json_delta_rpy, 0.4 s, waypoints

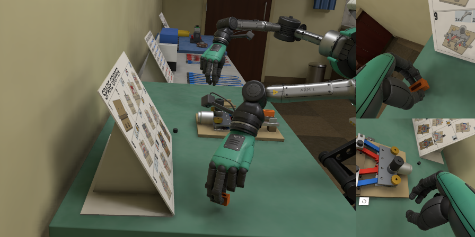R 600 -149 129, 0 -2 -100, 49 87 -1, 20, tips 15 29 124, 23 64 125, 6 65 125, -10 40 66, -22 39 60. L 638 488 40, 1 0 -100, -49 -87 0, 13, tips 15 -33 124, 23 -62 125, 6 -62 125, -10 -42 56, -22 -42 51. Base. Camera 745 1142 446, -1 -94 -35, -100 -1 5

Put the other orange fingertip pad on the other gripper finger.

{"right": {"position": {"x": 0.0, "y": 0.1, "z": -0.1}, "thumb": {"thumb_x": 0.1, "thumb_y": -0.1, "thumb_z": 0.0}, "index": {"index_x": 0.0, "index_y": 0.1, "index_z": 0.0}, "middle": {"middle_x": 0.0, "middle_y": 0.1, "middle_z": 0.0}, "ring": {"ring_x": -0.1, "ring_y": -0.1, "ring_z": -0.1}, "little": {"little_x": 0.3, "little_y": 0.0, "little_z": 0.1}}, "left": {"position": {"x": 0.1, "y": -0.1, "z": 10.7}, "rotation": {"roll": 0.0, "pitch": 0.1, "yaw": 0.0}, "grip": 0.00, "thumb": {"thumb_x": 0.8, "thumb_y": -12.1, "thumb_z": -3.8}, "index": {"index_x": -0.8, "index_y": 5.7, "index_z": -1.8}, "middle": {"middle_x": -0.4, "middle_y": 5.5, "middle_z": -2.4}, "ring": {"ring_x": -0.1, "ring_y": -1.0, "ring_z": -0.4}, "little": {"little_x": 0.4, "little_y": 0.0, "little_z": -0.3}}, "base": {"forward": -0.2, "left": 0.1, "turn_left": 0.0}}
